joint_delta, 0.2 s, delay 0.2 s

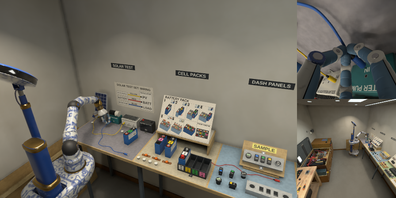R joints -38 52 -31 66 2 74 5, 597 120 41, -3 -39 -92, 98 17 -10, 0, tips 0 -7 147, 9 3 148, -6 2 147. Torso joints 503. Base. Camera -690 -1102 1114, 78 45 -44, 48 -88 -6

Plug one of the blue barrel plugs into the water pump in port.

R551496527464516527424500t500511494i485493491m512494492 B500500500
